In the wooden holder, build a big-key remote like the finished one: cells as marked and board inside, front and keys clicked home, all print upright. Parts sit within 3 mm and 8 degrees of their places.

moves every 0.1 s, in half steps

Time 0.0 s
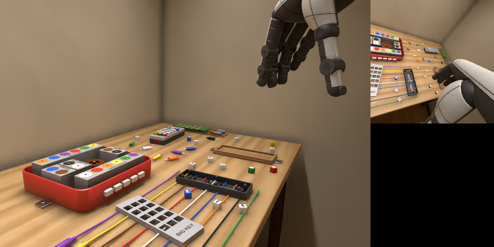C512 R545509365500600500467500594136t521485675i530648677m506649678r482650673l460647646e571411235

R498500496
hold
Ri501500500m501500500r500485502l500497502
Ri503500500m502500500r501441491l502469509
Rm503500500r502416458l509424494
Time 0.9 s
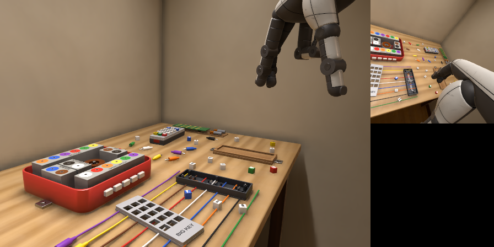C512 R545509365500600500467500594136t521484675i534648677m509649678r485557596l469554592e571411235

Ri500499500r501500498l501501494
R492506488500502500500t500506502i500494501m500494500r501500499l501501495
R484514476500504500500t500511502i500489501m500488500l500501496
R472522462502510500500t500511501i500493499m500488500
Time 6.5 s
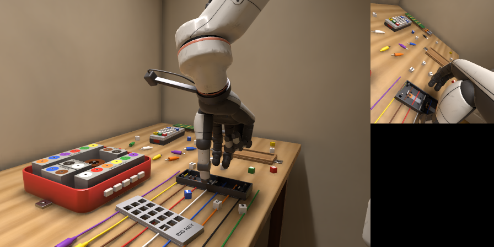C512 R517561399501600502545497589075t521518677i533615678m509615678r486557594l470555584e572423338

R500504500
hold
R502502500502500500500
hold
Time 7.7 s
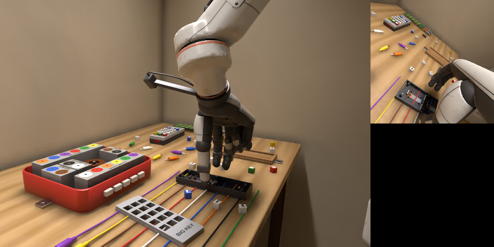C512 R517562399502600503546497589075t521518677i533615678m509615678r486557594l470555584e571423338

R504508500t500505500i500495500m500495500
R506518498
R504522498t500505500i500495500m500495500
R502520498t500504500i500495500m500495500
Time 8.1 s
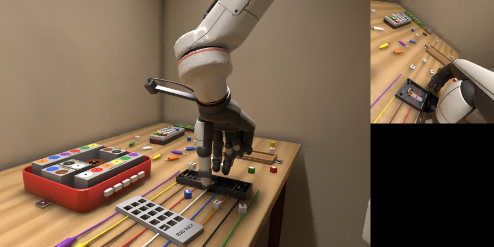C512 R518565399502600503546497589066t522522677i533610678m508610678r486557594l470555584e569425339

R502514500t500504500i500495500m500495500
R502506500t500504500i500495500m500495500
Rt500504500i500495500m500495500
Rt500504500i500495500m500495500
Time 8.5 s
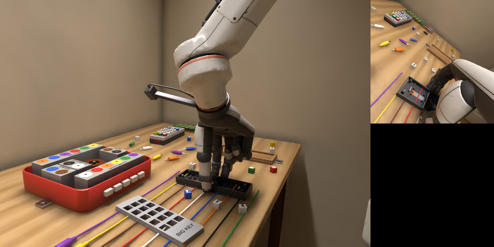C512 R518568399502600503546497589056t522526677i533604678m508604678r486557594l470555584e568426340

Rt500499500i500499500m501500500
Rt500505499i500499499m500499499r500500499
Rt500510498i500497499m500497498r500500496l500501497
R502500500t501514498i499495499m500494498l501500496
Ri499494499r500500496l501501496
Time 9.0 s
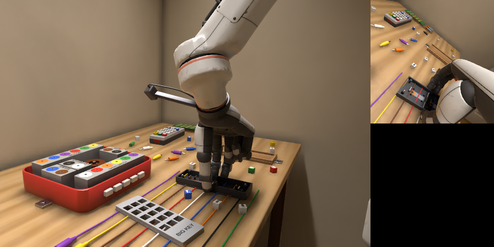C512 R518568399502600503546497589054t522528676i534603678m509603677r486557591l470556582e568426340

R502496500m500493499r500500496l501501496
R504486500i500493499r500500496
R506474504r500501496l500501497
R514464522500500498500r499501496l500501497
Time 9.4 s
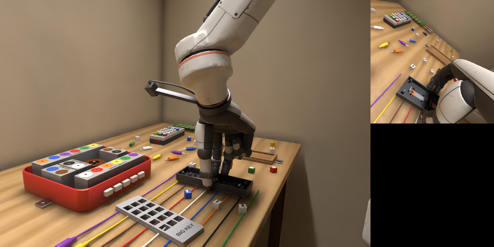C512 R518565400502600503546497589053t522528677i534602678m509603678r487557586l470557578e570424339

R526462546
R542474574502502496500i499495499r499501496l500501497
R554486598506502496500
R560496608506502496500l500501497
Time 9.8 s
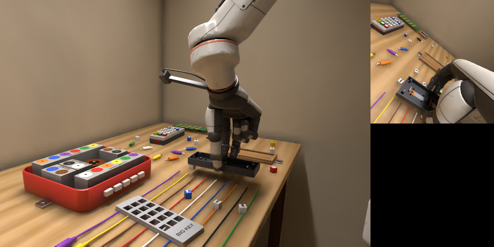C512 R526560415504600504546494588053t522528677i534602678m509603678r486558582l469559574e575423344

R562496612506502494500r500502498
R562496612508502494500
R560498610508502494500
R560498608508502494500r499502499
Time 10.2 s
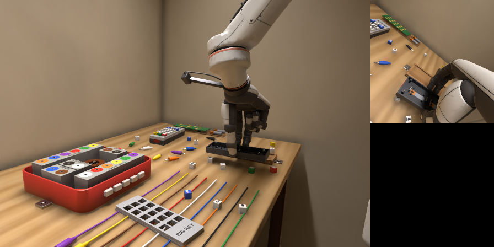C512 R538559436508599506547491588053t522528677i533603678m509603678r486559580l469559572e577425354

R554496598508502496500
R542496574506502496500
R526498546
R512498520
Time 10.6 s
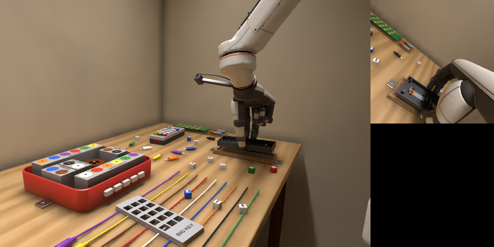C512 R548559456511599508548487587053t522528677i533603678m509603678r485561579l469559572e579429362

R504498504504500500500
hold
hold
R500508500502500498500
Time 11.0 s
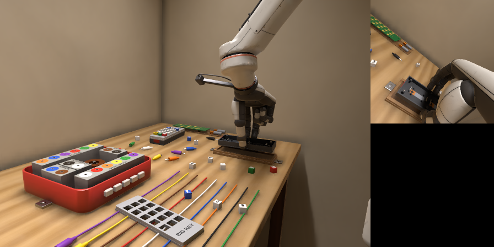C512 R549559457511599510548486587053t522528677i533603678m509603678r485561579l469559572e579429362

R498518502502500496500
R498520500502500498500
R500514500
R500506500
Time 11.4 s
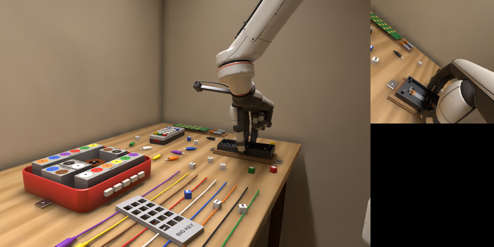C512 R548563457513599511548484586053t522528677i533603678m509603678r485561579l469559572e577431364

R498502502502500502500
R500502500504498506500
R504504496504498508500
R502502496502500506500
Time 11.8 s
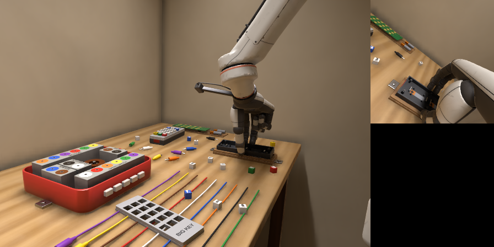C512 R548564457509599513547484587053t522528677i533603678m509603678r485561579l469559572e577431364

R500502496498500504500
R504504500488500506500
R506504504482500510500
R506502504486500508500
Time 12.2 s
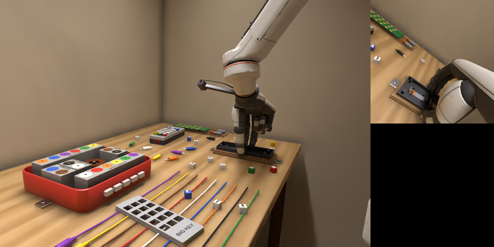C512 R548565457505600506548493587053t522528677i533603678m509603678r485561579l469559572e579430365

hold
hold
Rt501509499i500496500m500495499
Rt500503500i500498500m500498500
Rt500499500i500501500m500501500
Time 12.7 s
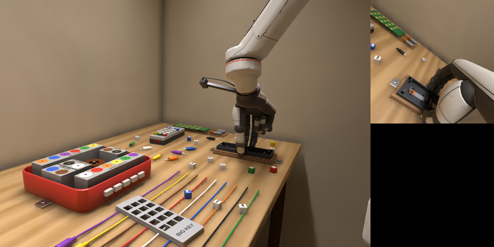C512 R548566457503600503548496587056t522527677i534604678m509604678r485561579l469559572e580430365

Rt500499500m500501500
Rt500498500i500502500m500502500
R502500500t500498500i500502500m500502500
Rt500494500i500506500m500507500r500499502l500499502
Rt500495500
